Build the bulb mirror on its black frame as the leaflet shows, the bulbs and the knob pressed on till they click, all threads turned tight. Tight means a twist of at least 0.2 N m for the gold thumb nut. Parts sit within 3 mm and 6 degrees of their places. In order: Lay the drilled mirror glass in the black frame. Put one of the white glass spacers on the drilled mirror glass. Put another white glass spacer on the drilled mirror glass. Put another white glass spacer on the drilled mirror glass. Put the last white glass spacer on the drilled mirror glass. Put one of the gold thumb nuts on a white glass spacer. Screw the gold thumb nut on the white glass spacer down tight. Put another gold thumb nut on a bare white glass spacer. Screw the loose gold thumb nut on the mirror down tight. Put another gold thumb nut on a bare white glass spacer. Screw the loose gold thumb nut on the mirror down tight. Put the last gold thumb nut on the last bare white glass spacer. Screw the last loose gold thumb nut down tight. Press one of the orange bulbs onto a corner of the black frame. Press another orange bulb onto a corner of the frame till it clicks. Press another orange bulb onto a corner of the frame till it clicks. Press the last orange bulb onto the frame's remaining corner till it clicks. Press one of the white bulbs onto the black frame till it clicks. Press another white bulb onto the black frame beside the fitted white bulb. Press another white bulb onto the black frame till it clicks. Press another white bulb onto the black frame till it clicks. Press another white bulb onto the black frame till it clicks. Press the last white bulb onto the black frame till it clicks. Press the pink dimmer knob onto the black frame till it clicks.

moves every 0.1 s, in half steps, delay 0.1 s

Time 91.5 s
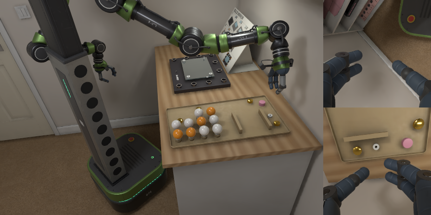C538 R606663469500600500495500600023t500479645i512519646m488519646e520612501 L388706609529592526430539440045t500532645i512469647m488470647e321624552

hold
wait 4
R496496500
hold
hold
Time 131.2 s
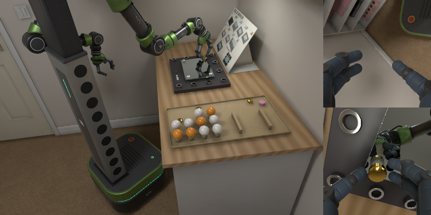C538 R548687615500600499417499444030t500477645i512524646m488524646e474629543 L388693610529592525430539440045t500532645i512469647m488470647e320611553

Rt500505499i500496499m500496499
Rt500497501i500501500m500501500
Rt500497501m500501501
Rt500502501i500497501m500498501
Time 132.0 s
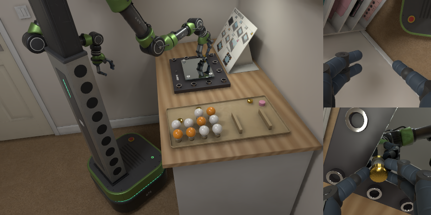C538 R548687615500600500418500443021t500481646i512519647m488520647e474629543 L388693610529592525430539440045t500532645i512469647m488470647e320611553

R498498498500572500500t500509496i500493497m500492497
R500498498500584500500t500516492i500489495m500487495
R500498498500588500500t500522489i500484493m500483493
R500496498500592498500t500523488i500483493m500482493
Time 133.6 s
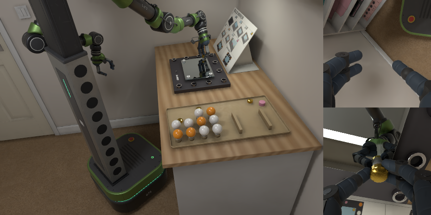C538 R548688614500600501472499596015t500484644i512515645m488516646e490607567 L388693610529592525430539440045t500532645i512469647m488470647e320611553

R500494500
hold
hold
hold
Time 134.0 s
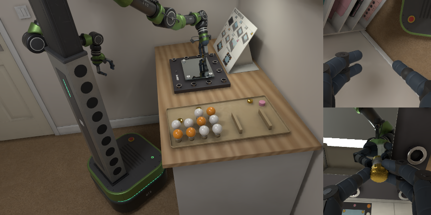C538 R548688614500600500480500598015t500484644i512515645m488516646e491605569 L388693610529592525430539440045t500532645i512469647m488470647e320611553

R500494500500502500500t500520490i500484494m500483493
R500494500500496500500t500507497i500495498m500494498
R502494500502458500500t500499500i500501500m500501500
R502496502502412500500t500498500i500502500m500502500
R502496500502376500500t500498500i500503500m500503500
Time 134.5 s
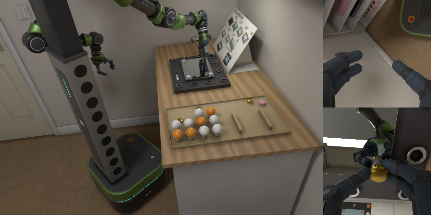C538 R548687614500600500476500597017t500483644i512517646m488517646e491605568 L388693610529592525430539440045t500532645i512469647m488470647e320611553

R500496498500360500500t500498500i500503500m500504500
R500498496500354498500
R500498496500352496500t500499499
R500498498500350496500
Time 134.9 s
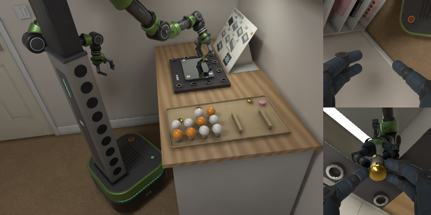C538 R548687615498600501414498550024t500479645i512520646m488521646e479622555 L388693610529592525430539440045t500532645i512469647m488470647e320611553

R500498498502350496500
R500498498502352498500t500499501i500501500m500501500
R502498498504360498500t500500502i500498501m500498501
R504496500504398496500t500502502i500496501m500496501
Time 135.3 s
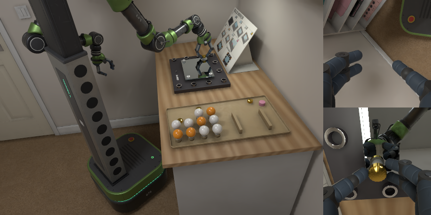C538 R548687614498600499404498472026t500478644i512521646m488522646e474628545 L388693610529592525430539440045t500532645i512469647m488470647e320611553

R502496500504446496500t500503501
R500498500502500498500t500505500i500495500m500495500
R500498498502542500500t500501499i500499499m500498499
R500498498500570500500t500511496i500492497m500491497
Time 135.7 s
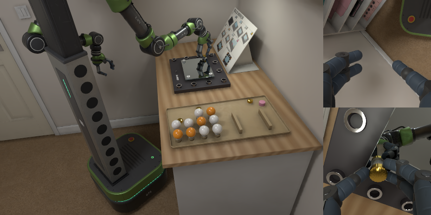C538 R548687614500600500415500447020t500481646i512517647m488519647e474629543 L388693610529592525430539440045t500532645i512469647m488470647e320611553

R500498498500584500500t500522490i500484493m500482492
R500498498500590498500t500530484i500478490m500475489
R500496498500592498500
R500496498500594498500i500479491m500475489
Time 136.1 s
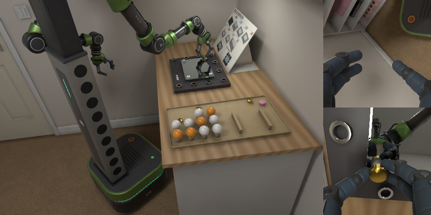C538 R548687614499600500402499481015t500484644i512514645m488517646e474628546 L388693610529592525430539440045t500532645i512469647m488470647e320611553

R498496498500594498500
R498494498500594498500
R500494498500594498500
R500494498500594498500
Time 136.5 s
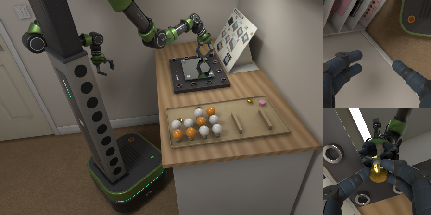C538 R548688614499600500405499531014t500484644i512514645m488517646e477624553 L388693610529592525430539440045t500532645i512469647m488470647e320611553

R500494498498594498500
R500494500498594498500
R500494500498594500500
R500494500498594500500
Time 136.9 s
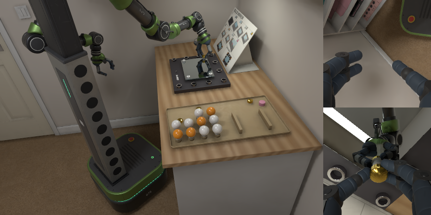C538 R548688614500600500437499578014t500484644i512514645m488516646e485614562 L388693610530592525430539440045t500532645i512469647m488470647e320611553

R500494498498590500500
R500494498498568498500
hold
R502494498500518500500
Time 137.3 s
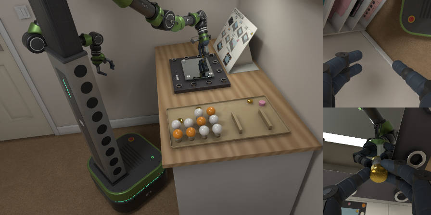C538 R548688614500600500474500596014t500484644i512514645m488516646e490606568 L388693610529592525430539440045t500532645i512469647m488470647e320611553

hold
hold
hold
R500498498
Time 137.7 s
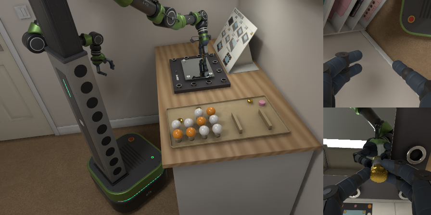C538 R548688614500600500482500598014t500484644i512514646m488516646e492604569 L388693610529592525430539440045t500532645i512469647m488470647e320611553

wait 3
R500496498500502500500t500524488i500481492m500478491
R502494498500496500500t500511496i500491497m500490497
R504494500500458500500t500499500i500501500m500501500
R504496500500414500500t500498500i500502500m500502500
R504496500502378500500t500498500i500502500m500503500
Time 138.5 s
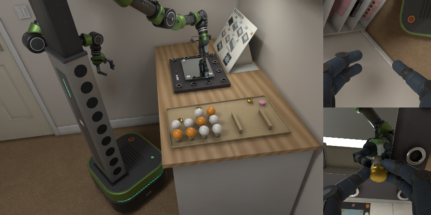C538 R548687614499600500472500596018t500482645i512516646m488518646e491605568 L388693610529592525430539440045t500532645i512469647m488470647e320611553

R502496498500360498500t500498500i500503500m500504500
R500498496500352498500t500498499
R500498496500350496500i500501499
R500498496500350496500
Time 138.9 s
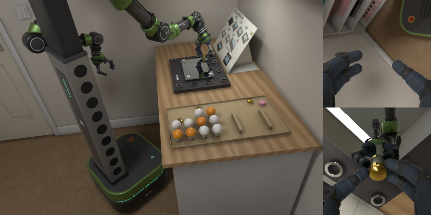C538 R548687614498600500415498552024t500479644i512519646m488521646e481619559 L388693610529592525430539440045t500532645i512469647m488470647e320611553

R500498496502350496500i500502500m500501500
R500498498502352498500t500498501i500503501m500501500
R502498500504360498500t500500502i500499501m500497500
R504496500504398496500t500504501i500496500m500495500
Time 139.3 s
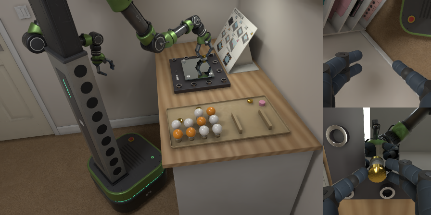C538 R548687614498600499403498474027t500478644i512521646m488522646e475627547 L388693610529592525430539440045t500532645i512469647m488470647e320611553

R502498500504446496500t500503501i500495500
R500498500504500498500t500505500i500495500m500495500
R498498498502542500500t500502500i500496500m500501500
R498498498502570500500t500510496i500494497m500492497
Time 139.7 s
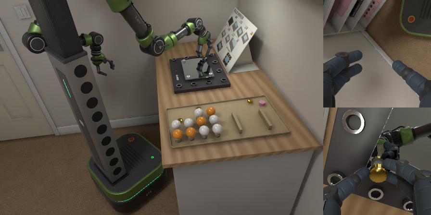C538 R548687614500600500414500449020t500481646i512517647m488519647e474629543 L388693610529592525430539440045t500532645i512469647m488470647e320611553

R500498498500584500500t500521490i500486494m500483493
R500498498500590500500t500524488i500484493m500480492
R500496500500592498500m500480492
R500494500500594498500t500520491i500487495m500481493
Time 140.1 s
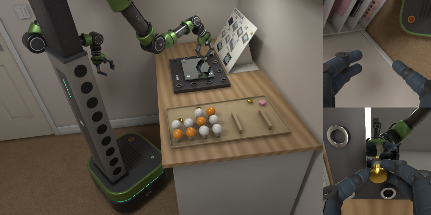C538 R548688614499600500400499496016t500483644i512514645m488518646e475627548 L388693610529592525430539440045t500532645i512469647m488470647e320611553

R500494500500594498500t500523489i500485494m500479492
R500494500500594498500t500525487i500483492m500476490
R500494500498594498500t500527486i500482492
R500494500498594498500m500475489
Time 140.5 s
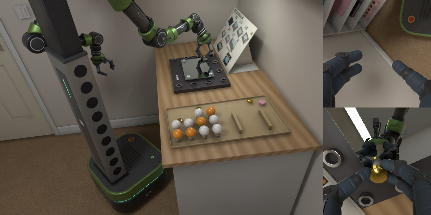C538 R548688614499600501408499540015t500484644i512514645m488518646e477623553 L388693610529592525430539440045t500532645i512469647m488470647e320611553

R502494500498594498500t500526486
R502494500498594498500
R502494500498594498500
R502494500500594500500
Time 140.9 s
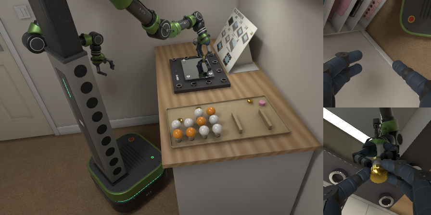C538 R548688614499600500439499579015t500484644i512514645m488518646e483616561 L388693610530592525430539440045t500532645i512469647m488470647e320611553

R502494498500592500500
R502494498498570500500
hold
hold
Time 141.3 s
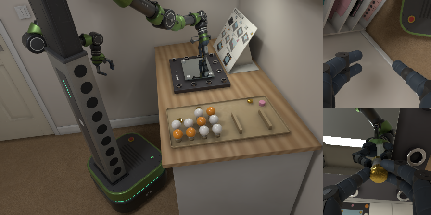C538 R548688614500600500481500598015t500484644i512514645m488518646e492604569 L388693610530592525430539440045t500532645i512469647m488470647e320611553

hold
hold
hold
hold
R500498498
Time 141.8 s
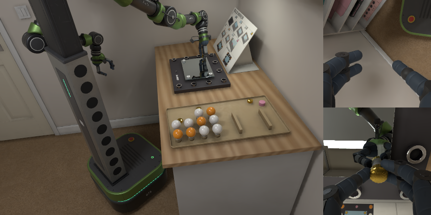C538 R547688614500600500484500599015t500484644i512514645m488518646e492603569 L388693610530592525430539440045t500532645i512469647m488470647e320611553

hold
hold
hold
R500498498
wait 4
R502496498500502500500t500514494i500491496m500487495
R504494498500498500500t500501500i500499500m500499500
R504494498500466500500t500499500i500501500m500501500
R504494498500428500500t500498500i500502500m500502500
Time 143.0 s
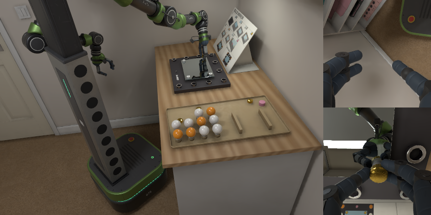C538 R548688614500600500481500598019t500482645i512516646m488519646e492604569 L388693610530592525430539440045t500532645i512469647m488470647e320611553

R504496500500396500500t500497500i500503500m500503500
R502496498500380500500
R500498496500374498500t500499499m500502500
R500498496500374498500i500499499
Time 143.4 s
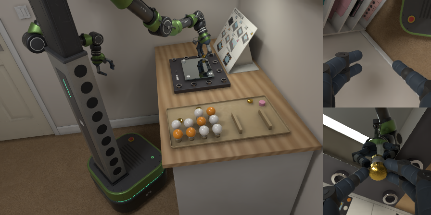C538 R548687614499600500436499577024t500479645i512520646m488522646e485613563 L388693610529592525430539440045t500532645i512469647m488470647e320611553

R500498496500374498500
R500498498500374498500
R500498498502372498500
R500498498502372498500
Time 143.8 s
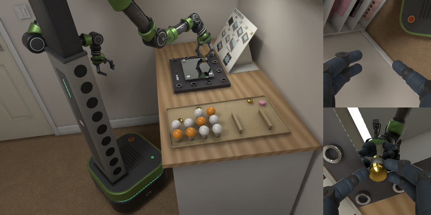C538 R548687614498600500400499510024t500479644i512519645m488522646e476625550 L388693610529592525430539440045t500532645i512469647m488470647e320611553

R500498498502372498500
R502496498502380498500t500500502i500499502m500497501
R502496498504414496500t500496502i500498502m500496501
R502496500504458498500m500496500
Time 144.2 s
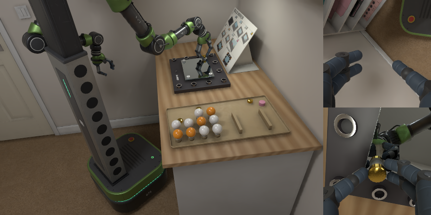C538 R548687614499600499412498453025t500478645i512518646m488521647e474629545 L388693610529592525430539440045t500532645i512469647m488470647e320611553

R500498498502508498500i500496500m500494500
R500498498500548500500t500505499i500497499m500497499
R500498498500574500500t500515495i500490496m500490496
R500498500500588500500t500525489i500483492m500482492
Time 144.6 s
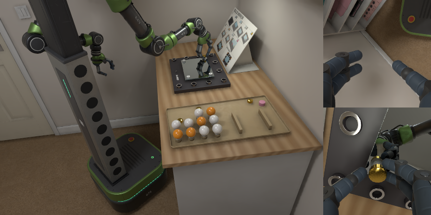C538 R548687614499600500410499455022t500478645i512516647m488518647e473629543 L388693610529592525430539440045t500532645i512469647m488470647e320611553

R500498500500594498500t500528485i500478489m500477489
R500496500500596498500t500526486i500480490m500477489
R500494500500596496500t500526487i500481491m500476489
R500492502500598496500i500482492
